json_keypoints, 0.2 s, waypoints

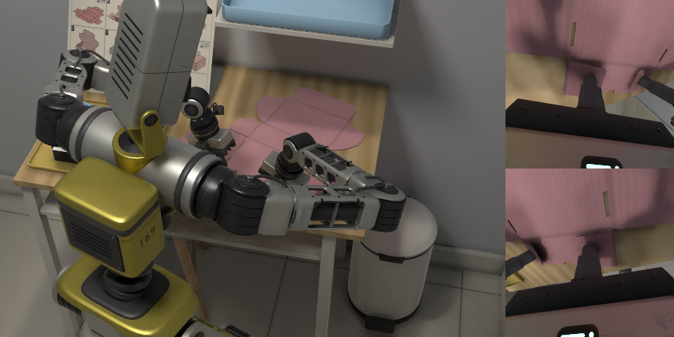R 384 -83 20, 0 34 -94, -1 -94 -34, 0. L 383 58 29, 0 -35 -94, 0 -94 35, 0. Base. Camera -767 -771 1457, 59 38 -71, 53 -85 -1
{"right": {"points": [384.1, -123.6, 133.5, 384.0, -73.8, 23.8, 383.8, -92.6, 17.1]}, "left": {"points": [382.7, 100.6, 141.6, 382.7, 49.0, 32.8, 382.7, 67.7, 25.7]}, "base": [0.0, 0.0, 0.000]}

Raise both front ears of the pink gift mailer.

{"right": {"points": [384.9, -124.4, 149.2, 384.1, -73.9, 39.9, 383.8, -92.7, 33.0]}, "left": {"points": [383.2, 93.4, 130.8, 383.1, 42.1, 21.8, 383.1, 61.1, 14.8]}, "base": [-0.1, 0.0, 0.000]}
